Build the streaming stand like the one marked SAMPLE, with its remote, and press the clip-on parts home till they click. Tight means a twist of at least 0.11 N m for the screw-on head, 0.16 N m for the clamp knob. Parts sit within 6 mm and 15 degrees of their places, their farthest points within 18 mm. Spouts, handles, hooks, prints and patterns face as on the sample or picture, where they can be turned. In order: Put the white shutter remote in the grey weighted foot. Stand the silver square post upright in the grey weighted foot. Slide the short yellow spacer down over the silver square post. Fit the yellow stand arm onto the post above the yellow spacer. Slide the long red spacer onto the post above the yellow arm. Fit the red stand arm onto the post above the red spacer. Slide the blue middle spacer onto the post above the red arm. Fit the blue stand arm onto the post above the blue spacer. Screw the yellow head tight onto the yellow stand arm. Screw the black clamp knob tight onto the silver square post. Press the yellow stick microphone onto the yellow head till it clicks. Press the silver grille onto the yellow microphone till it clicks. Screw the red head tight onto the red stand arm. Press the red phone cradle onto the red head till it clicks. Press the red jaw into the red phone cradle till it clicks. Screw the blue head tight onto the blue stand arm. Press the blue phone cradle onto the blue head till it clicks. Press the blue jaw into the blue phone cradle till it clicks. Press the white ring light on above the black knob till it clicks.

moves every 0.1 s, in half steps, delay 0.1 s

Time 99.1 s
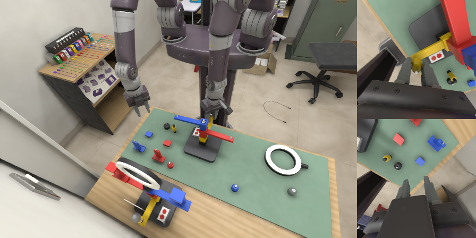C551 R441642377500600500409500458036e458527412 L520663379496600504411498453027e530536384

L503498503503426497500
L504498501501424499500
L504498501501426499500
L503498503501426499500
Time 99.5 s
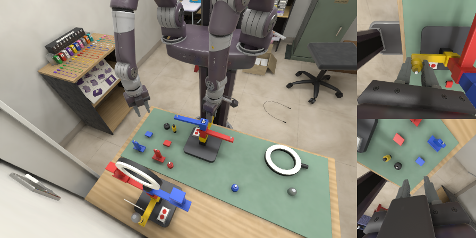C551 R441642377500600500409500458036e458527412 L521663379496600503449500414027e530536384

L503498503503426500500
L503498503503426500500
L504498501501426499500
L504498501501424499500
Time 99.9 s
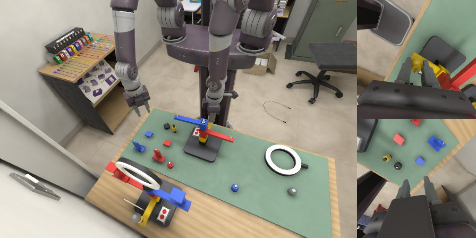C551 R441642377500600500409500458036e458527412 L521663379496600502500502400027e530536384

L503496503501424501500
L503496503501426501500
L503498503503426500500
L503498503503426500500
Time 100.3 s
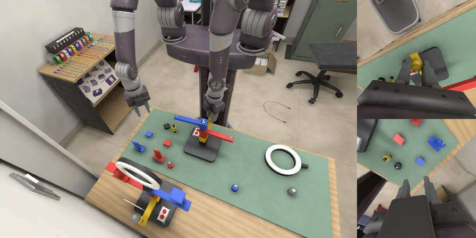C551 R441642377500600500409500458036e458527412 L521662379496600501552503415027e530535385

L503498503501426499500
L501498501500426500500
L503498503501426501500
L503498503501426501500
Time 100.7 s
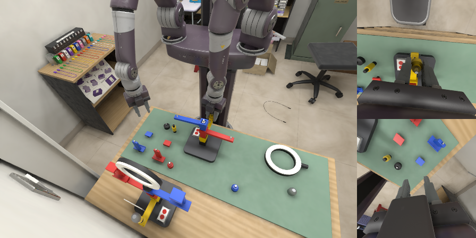C551 R441642377500600500409500458036e458527412 L521662379497600500589503454027e530535385

L504498501501424501500
L504498501501424501500
L503496503501426501500e504498501
L503498503501426501500
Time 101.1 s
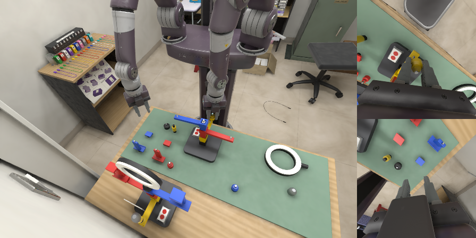C551 R441642377500600500409500458036e458527412 L522662379497600499600503508027e530535385

L501498501501426501500
L503498503503426503500
Re499500499 L503498503503426503500e498498496
L501498501501424501500
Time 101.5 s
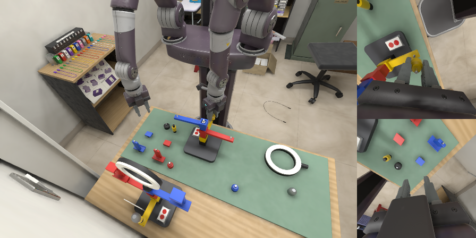C551 R441642377500600500409499458036e458527412 L522662379496600499581504558027e530534385

L501496501501424501500
L503496503501426501500
L503498503501426501500
L503498503501432501500
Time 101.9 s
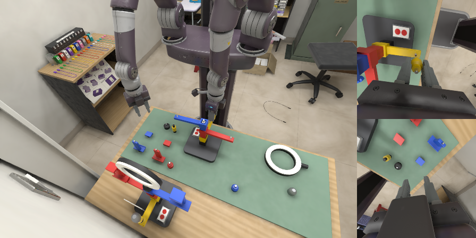C551 R441642377500600500409500458036e458527412 L523662379497600498540503592027e530534385

L503498500500440503500
L503498500500450503500
L503498503500462503500
L501498501501478501500
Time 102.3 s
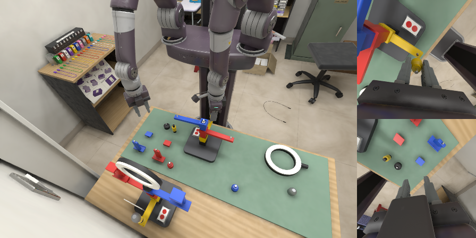C551 R441642377500600500409500458036e458527412 L523661378497600497499503600027e529534385

hold
hold
hold
L490500502
L482502502500498500500
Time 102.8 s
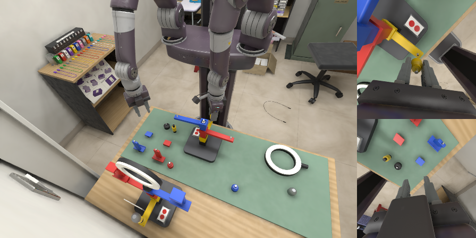C551 R441642377500600500409500458036e458527412 L523661378496600497493502600027e529534384

L480508501
L486514500499498501500
L496516502
L503516503
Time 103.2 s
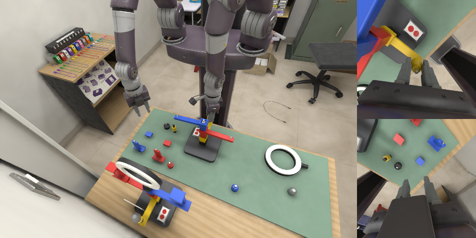C551 R441642377500600500409500458036e458527412 L519663378496600497492503600027e526536385

L506514503
L506512503
L504508501
L500506500
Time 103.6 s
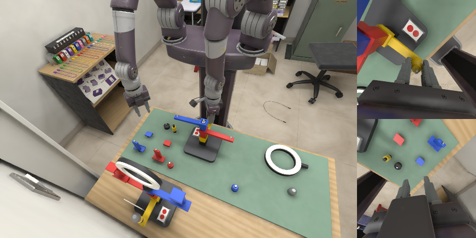C551 R441642377500600500409500458036e458527412 L520667379496600497492503600027e526539384

hold
hold
hold
L500502500
L500504500500502500500
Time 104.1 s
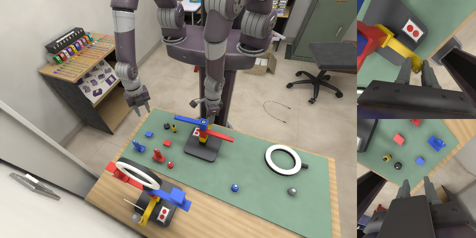C551 R441642377500600500409500458036e458527412 L520667379496600497492503600027e525540383

L500504500499518499500
L500502500499540499500
L500500500496572499500e497502497
L501498501496598499500
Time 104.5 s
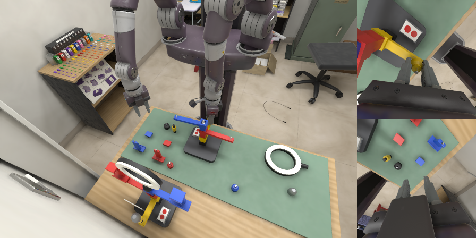C551 R441642377500600500409500458036e458527412 L520668378497600497500503600027e525541383

L501498501494612497500
L501498501494616497500
L499498501494616497500
L500498500494616497500
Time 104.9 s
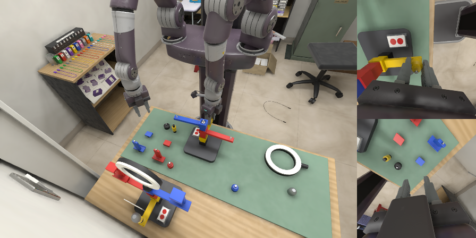C551 R441642377500600500409500458036e458527412 L520668379496600497572505569027e525541383

L500498500494616497500
L500498500496614496500
L500498500496614496500e509500508
L500498500494616497500
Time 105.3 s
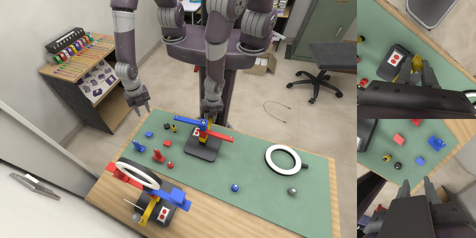C551 R441642377500600500409500458036e458527412 L520669379496600498600504493027e527541384

L500498500494616497500
L501498499494616497500
L501498499494614497500
L501498499494614497500
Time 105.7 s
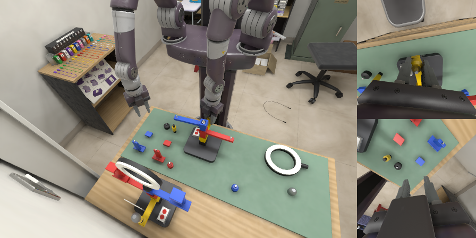C551 R441642377500600500409500458036e458527412 L520669379496600498562501422027e529541387

L499498499496614496500
L499498499494616495500
L499498499493616496500
L501498499494614497500
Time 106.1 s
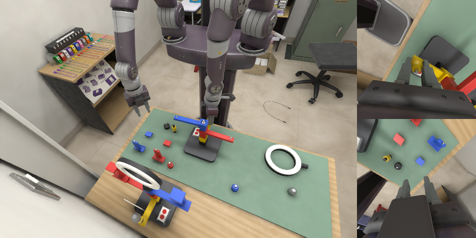C551 R441642377500600500409500458036e458527412 L520669379497600498484498401027e529541387

L500498497494614497500
L500498497494614497500
L499498499494614497500
L499498499494614497500
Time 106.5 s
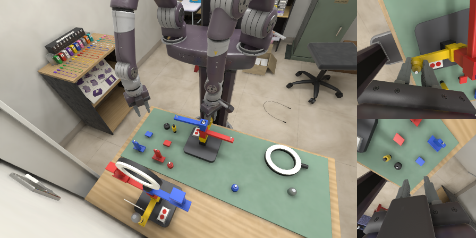C551 R441642377500600500409500458036e458527412 L520669379497600498416497445027e530542388

L499498499493614496500
L499498499494610497500
L499498499494586497500
L500496497496558499500
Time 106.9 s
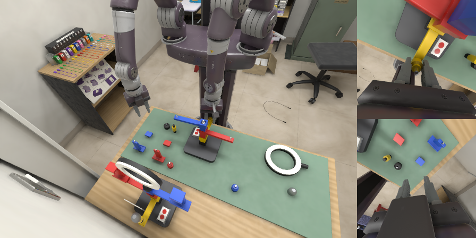C551 R441642377500600500409500458036e458527412 L520669379497600498403498524027e530542388

L500494497497530500500
L499492499
L499490499
L500488500
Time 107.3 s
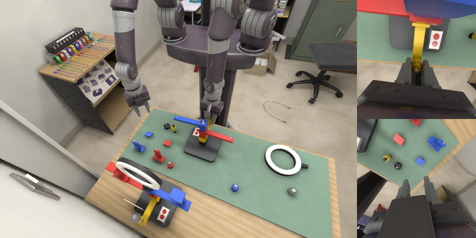C551 R441642377500600500409500458036e458527412 L520668379497600497414499550027e530541388

hold
hold
hold
L501502501
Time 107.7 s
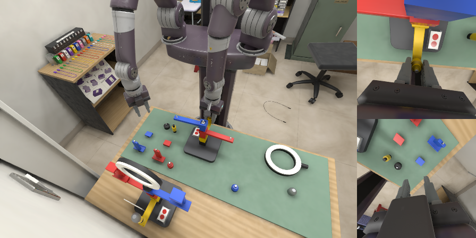C551 R441642377500600500409500458036e458527412 L520667379497600497413499550027e530540389

L501508501500496500512
L501506501500482500500
L500502500501460501500
L501500501503428503500
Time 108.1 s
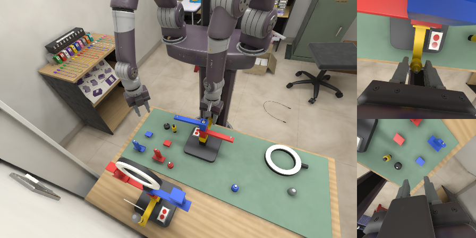C551 R441642377500600500409500458036e458527412 L520668379497600497411499545039e530541389

L503500503504402504500
L503498503504388504500
L503498503504386504500
L503498503504386504500
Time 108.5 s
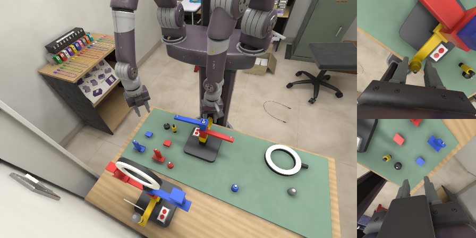C551 R441642377500600500409500458036e458527412 L520668378497600497401497483039e530541388

L500498503504386504500
L500498503504386504500
L503500503504388504500
L503500503504388504500
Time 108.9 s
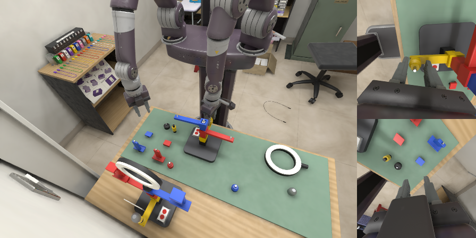C551 R441642377500600500409500458036e458527412 L519668378497600498446497416039e530541388

L503500503504386504500
L500498503504386504500
L500498503504386504500
L500500503504388504500
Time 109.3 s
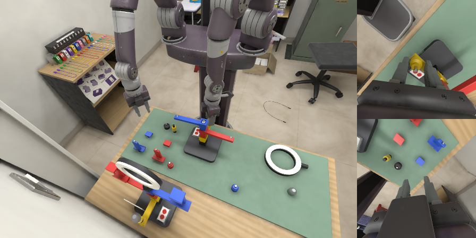C551 R441642377500600500409500458036e458527412 L520668378497600498525499403039e529541387

L501500501504388504500
L503500503504386504500
L501498501504386504500
L500498503504386504500
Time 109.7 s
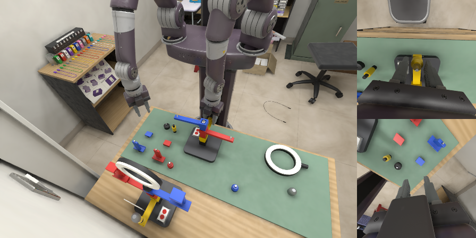C551 R441642377500600500409500458036e458527412 L520668378496600498588502453039e527541385

L500498503504386504500
L501500501504386504500
L501500501504386504500e497502497
L501498501504386504500
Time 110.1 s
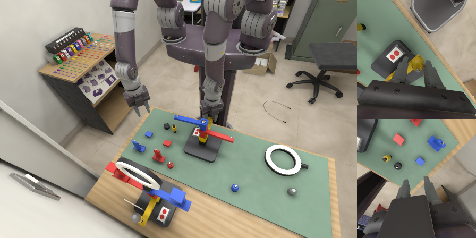C551 R441642377500600500409500458036e458527412 L519668378496600498595504532039e525540382

L503498503503386503500
L501498501503386503500
L501500501504386504500
L501500501504386504500
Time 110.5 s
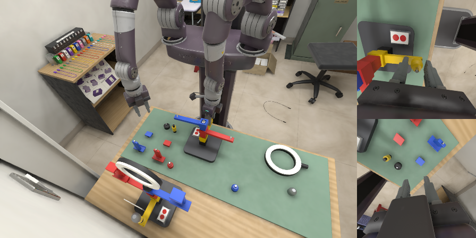C551 R441642377500600500409500458036e458527412 L520668378497600497541504591039e524540383

L501498501504390504500
L501498501503412503500
L501498501501446501461
L501500501500506500500
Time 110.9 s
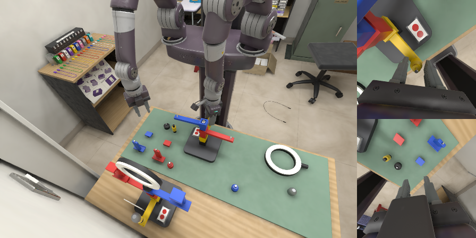C551 R441642377500600500409500458036e458527412 L520668378497600497467502595039e524540382

L500498500499562499500
L500498500496598499500
L500500500494612497500
L500498500494616497500
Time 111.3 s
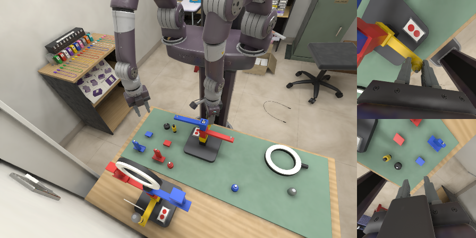C551 R441642377500600500409500458036e458527412 L520668379497600497497503600027e524540382

L500498500494616497500
L500498500494616497500
L500498500494618497500
L500498500494618497500
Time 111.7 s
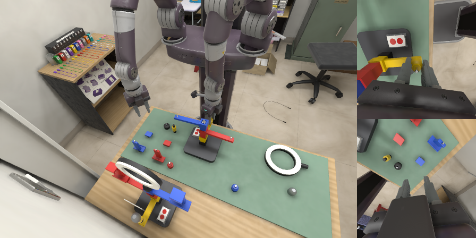C551 R441642377500600500409500458036e458527412 L520668379497600498572504569027e525540383

L499498499496616499500
L499500499496616499500e501500499
L499500499496616499500
L499500499494616497500
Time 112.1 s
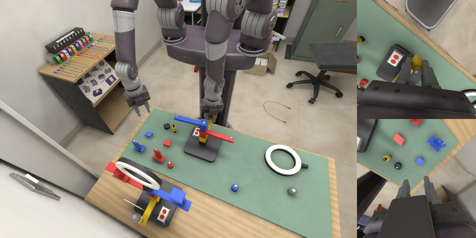C551 R442642377500600500409500458036e458527412 L520668379497600498600503492027e526540384

L499500499494616497500
L499500499494618497500
L499500499496618499500
L499500499496616499500
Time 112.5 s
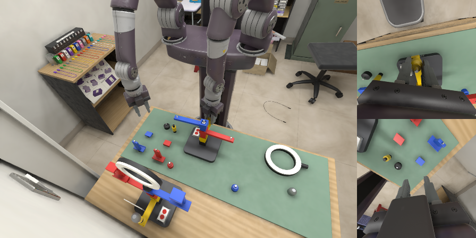C551 R442642377500600500409500458036e458527412 L520668379497600498561500421027e529541387

L499502499496616496500
L499502499496616496500
L500502500496616496500
L500502500497616497500
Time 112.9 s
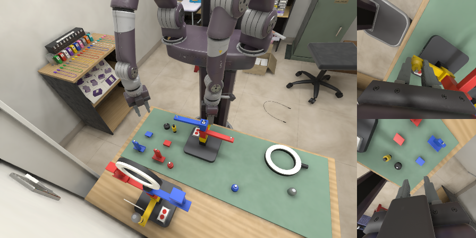C551 R442642377500600500409500458036e458527412 L520668379497600497482497402027e530541388

L500502500497618497500
L501502499496616496500
L501500499496616496500
L499500499496616496500
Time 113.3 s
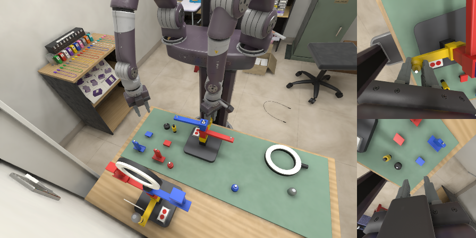C551 R441642377500600500409500458036e458527412 L520668379497600498421496439027e530541388

L499500499496616496500
L499500499496608496500
L499500499494592497500
L499500499496556499500
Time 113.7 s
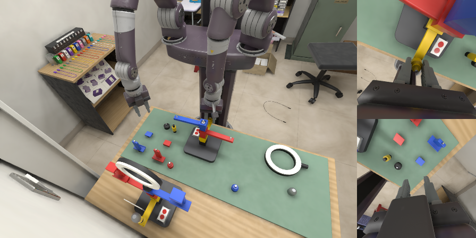C551 R441642377500600500409500458036e458527412 L520668379497600498404498526027e530541388

hold
hold
L501498501500500500500
hold
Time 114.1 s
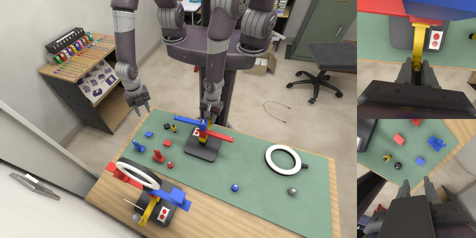C551 R441642377500600500409500458036e458527412 L520669379497600497413499549027e530542388

hold
hold
L501498501500500500500
hold
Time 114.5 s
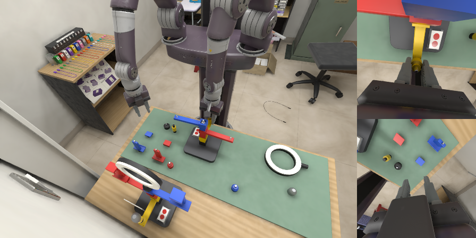C551 R441642377500600500409500458036e458527412 L520668379498600497413499550027e530541388

hold
hold
L501500501499494501512
L500500500500462503500
L500500500502428504500
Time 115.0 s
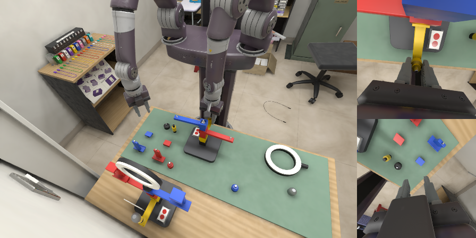C551 R441642377500600500409500458036e458527412 L520668379498600497413499549031e530541389

L500500500504402504500
L501498501504390504500
L501498501504384504500
L503498503504384504500
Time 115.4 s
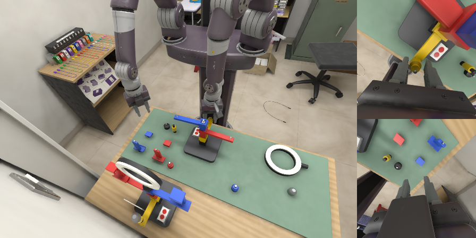C551 R441642377500600500409500458036e458527412 L519669379497600497401497487039e530542388

L503500503504386504500
L503500503504386504500
L500500503504384504500
L500498503504384504500
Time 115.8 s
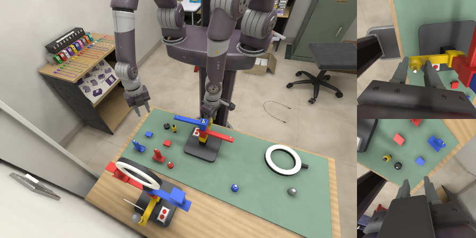C551 R441642377500600500409500458036e458527412 L520669378497600498443496418039e530542388

L502498504504386504500
L503500503504386504500
L503500503504384504500
L501500501504384504500
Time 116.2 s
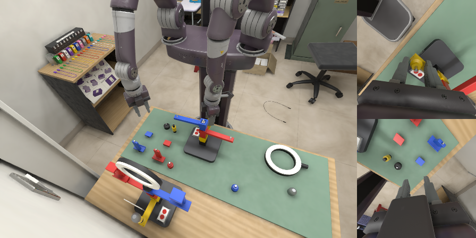C551 R441642377500600500409500458036e458527412 L519668379497600498513498401039e530541388

L500498503504384504500
L500498503504384504500
L500500503504386504500
L501500501504386504500
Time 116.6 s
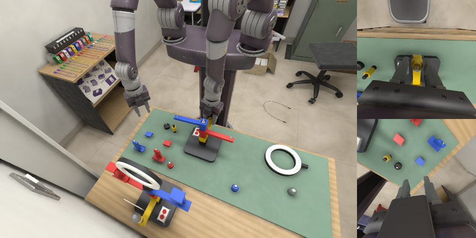C551 R441642377500600500409500458036e458527412 L519668379497600497588502453039e528541386

L501498501504384504500
L501498501504384504500
L501500501504384504500
L501500501504384504500
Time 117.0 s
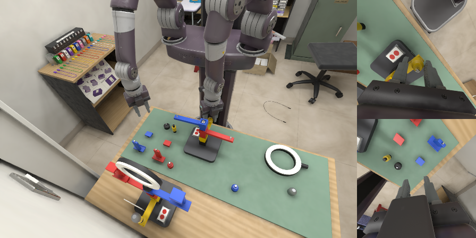C551 R441642377500600500409500458036e458527412 L519668378496600497594504533039e526541384

L501498501504384504500
L501498501504384504500
L501498501503384503500
L503500503503384503500
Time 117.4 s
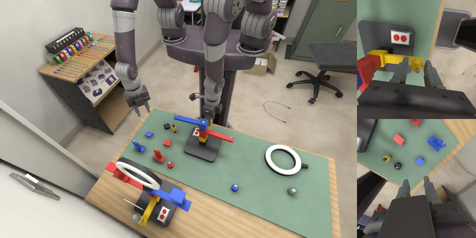C551 R441642377500600500409500458036e458527412 L519668378496600497548504588039e524541382

L501498501503394503500
L501498501503416503461
L501498501501482501500
L501500501497550500500
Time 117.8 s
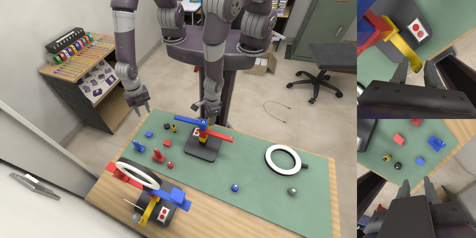C551 R441642377500600500409500458036e458527412 L520668378497600497467502594031e524541383

L501500501496594499500
L499498501496612496500
L500498500496616496500
L500498500494616497500
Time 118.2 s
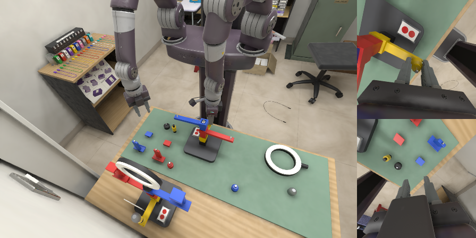C551 R441642377500600500409500458036e458527412 L520669379497600497519504598027e524541383

L500500500496616499500
L500500500496618499500
L500500500494618497500e503500500
L500500500494616497500
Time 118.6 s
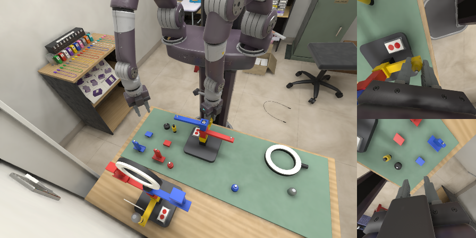C551 R441642377500600500409500458036e458527412 L520669379496600498586504551027e525541383

L499500499494616497500
L499500499496616496500
L499500499496618496500
L499500499496618499500
